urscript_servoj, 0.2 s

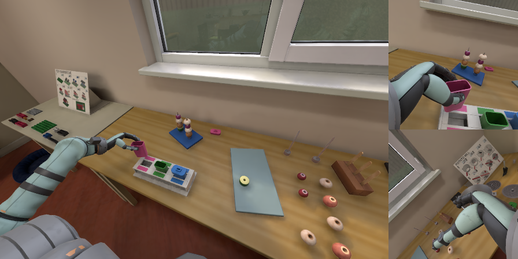R joints -9 48 69 140 -124 98 -111, 339 -405 343, 64 72 -29, 64 -70 -31, 81, tips 13 -10 103, 18 89 104, 3 90 105. L joints -27 51 40 114 111 -57 46, 367 473 144, 37 -70 -61, -86 -50 5, 23, tips 13 -21 104, 18 -56 106, 4 -56 106. Torso joints 204. Base. Head 29 33. Camera 159 44 562, 62 41 -67, 48 -87 -8
servoj([-0.1535, 0.8447, 1.2054, 2.4485, -2.1622, 1.7127, -1.9332]) # right
rq_move(0) # right
set_thumb([0.013, -0.010, 0.103]) # right
set_index([0.018, 0.089, 0.104]) # right
set_middle([0.003, 0.090, 0.105]) # right
servoj([-0.4696, 0.8913, 0.7016, 1.9934, 1.9303, -0.9971, 0.8059]) # left
rq_move(183) # left
set_thumb([0.013, -0.021, 0.104]) # left
set_index([0.018, -0.056, 0.106]) # left
set_middle([0.004, -0.056, 0.106]) # left
set_torso([0.204])
set_base([0.000, 0.000, 0.0000])
set_head([0.5107, 0.5828])

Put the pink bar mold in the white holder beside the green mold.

servoj([-0.4225, 0.8974, 0.6835, 1.9115, 2.1246, -1.1184, 0.6154]) # left
rq_move(230) # left
set_thumb([0.014, -0.035, 0.101]) # left
set_index([0.018, -0.048, 0.103]) # left
set_middle([0.004, -0.051, 0.104]) # left
